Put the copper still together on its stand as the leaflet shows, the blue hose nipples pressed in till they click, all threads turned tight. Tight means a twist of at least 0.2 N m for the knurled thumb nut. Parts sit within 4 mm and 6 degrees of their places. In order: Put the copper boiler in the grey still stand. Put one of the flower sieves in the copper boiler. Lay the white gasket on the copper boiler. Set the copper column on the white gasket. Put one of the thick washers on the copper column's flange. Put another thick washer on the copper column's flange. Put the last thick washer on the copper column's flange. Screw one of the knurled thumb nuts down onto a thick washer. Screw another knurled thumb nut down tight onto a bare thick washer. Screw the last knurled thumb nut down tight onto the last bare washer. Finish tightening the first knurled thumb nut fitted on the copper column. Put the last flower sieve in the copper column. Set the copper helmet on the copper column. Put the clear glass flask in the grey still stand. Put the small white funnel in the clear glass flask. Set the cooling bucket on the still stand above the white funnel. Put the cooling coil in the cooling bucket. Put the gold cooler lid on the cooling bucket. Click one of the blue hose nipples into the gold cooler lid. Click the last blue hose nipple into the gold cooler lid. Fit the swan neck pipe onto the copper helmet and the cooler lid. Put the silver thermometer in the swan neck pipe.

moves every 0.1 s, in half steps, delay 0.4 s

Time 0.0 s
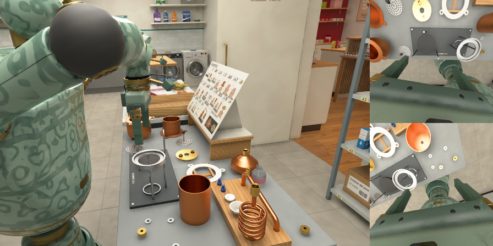C521 R471564403500600499502499400110e472498332 L457561485500600499502499400110e412518540

hold
B500502501
B499507503
B497513506
L497500504 B495520510
R497498504 L497500504 B494527513
B493533515
B492537518
B491541520
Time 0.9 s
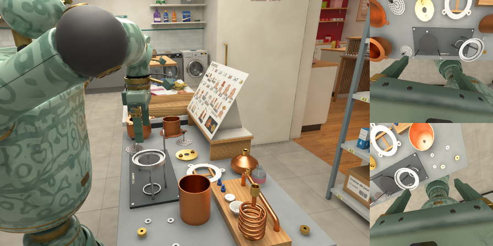C521 R470564407500600500503500400110e472498336 L455560489500600499503499400110e410518543

B490545521
B489547522
B489548523
B489548523
B490546522
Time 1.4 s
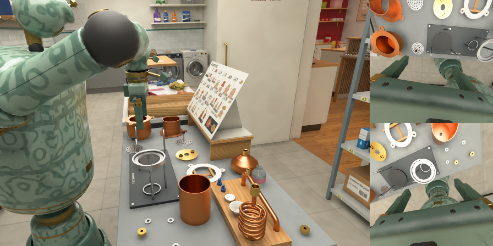C521 R465564431500600500509500400110e471498358 L445560512500600499510499400110e398518561

B490544521
B491541519
B492537517
B493532515
B494526513
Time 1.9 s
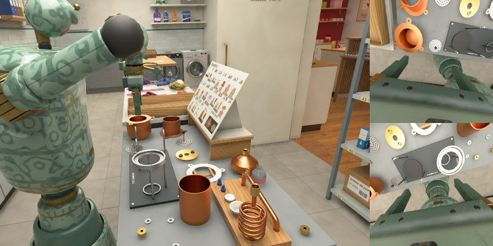C521 R456564463500600499517499401110e468498390 L429561541500600499518499402110e378518586

B496520510
B497513506
hold
hold
hold
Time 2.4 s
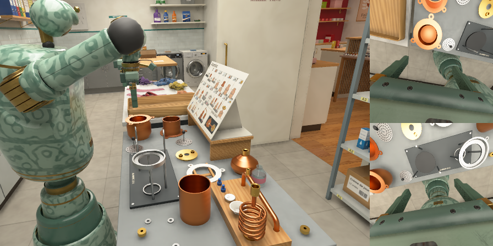C521 R448564484501600499523499403110e464498413 L417561561500600499523499403110e362518604

hold
hold
hold
hold
R515510495 L504516501
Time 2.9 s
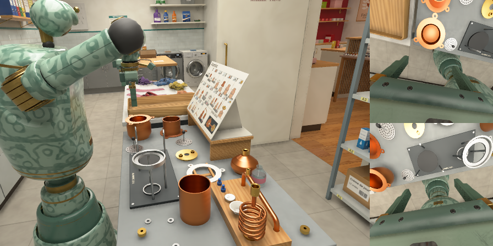C521 R447564486500600500523499403110e463498417 L416560563500600499524499403110e359518607

R534520490500500500497 L509538506500500500487
R558536484 L517564509
R574546480500500500489 L522582512500500500480
R583554476 L524592514
R586556474500500498489 L524598514500502498485e515528505
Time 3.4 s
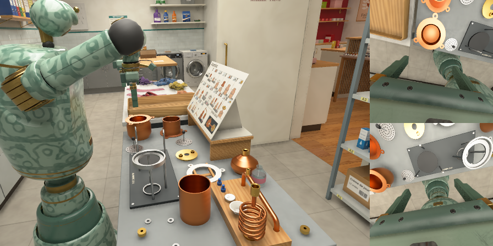C521 R449565485501600499523499403110e463499417 L416563563500600499524499403105e360518607

R586560474e507534483 L524602514e518528503
R585564476500502498489e512562478 L524602514e522526500
R585564476 L522596514
R581572476500500500491 L520588512
R579576477 L517570509
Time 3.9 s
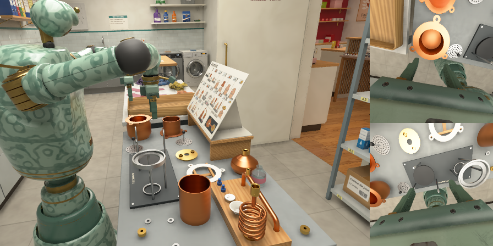C521 R468578480500600499524499403086e468511410 L422586566499600499523499403062e363523608

R574578480500500498497 L511548506
R572578480 L506524503
R570578480
R570580480
R568580481
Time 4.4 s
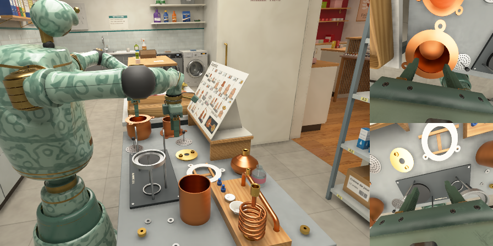C521 R490597474500600499523499403062e470527406 L427608569499600499523499403062e370528608

R566578485
R559572486
R545556487
R532540491
R517518497
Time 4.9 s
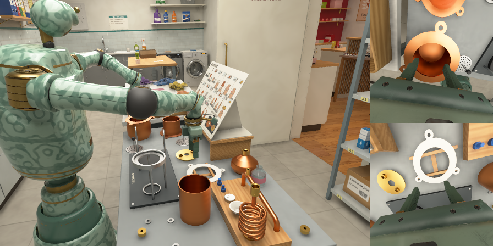C521 R508618468500600499523499403063e470542410 L427609570500600499523499403062e371529608

hold
R500500502
hold
hold
hold
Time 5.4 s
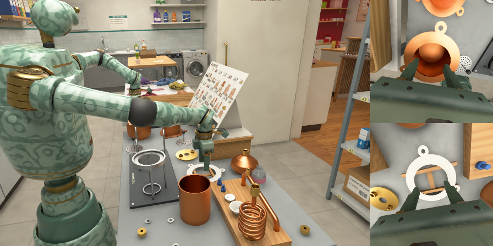C521 R517629466500600499523499403063e468552419 L427609570500600499523499403062e371529608

hold
hold
R500498500
R500496500
L498498500
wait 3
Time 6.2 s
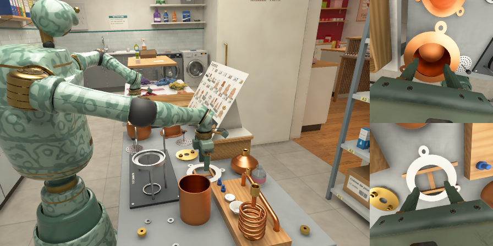C521 R517629466501600499523499403063e468552419 L427610570500600499523499403062e371529608

L500510500
L500522498
L500532498
L500532498
L498528498
L498522500
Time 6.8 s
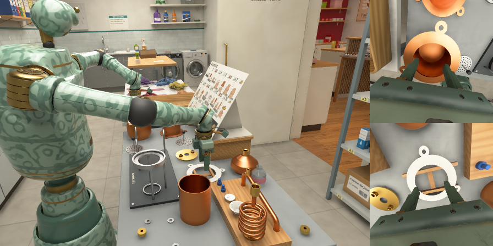C521 R517629466501600499523499403063e468551419 L427611570500600499524499403062e371529608

Le498512500
L498502500500500500531
hold
R498500500 L500496498
hold
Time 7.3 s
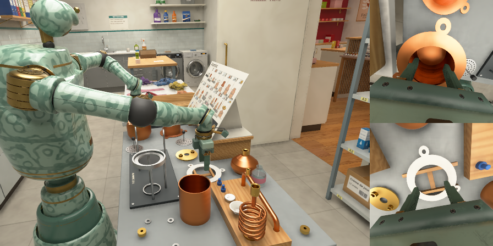C521 R517629466501600499523499403063e468551419 L427618570500600499524499403062e375531607

hold
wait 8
L503478496
L509456493500502500500
L528434480
L544424467500504498500
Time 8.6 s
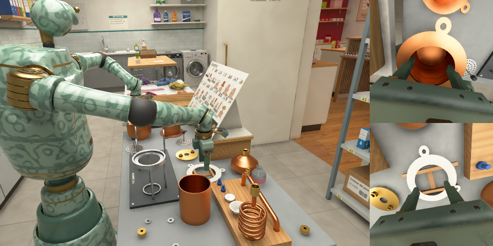C521 R517629466501600499523499403063e468551419 L427618569500600499524499403081e374532607

L561422454500506498500
L568430445500506498500
L568432437500506498500
L565430430498506498500e581450463
R498498500 L557430427498508498500
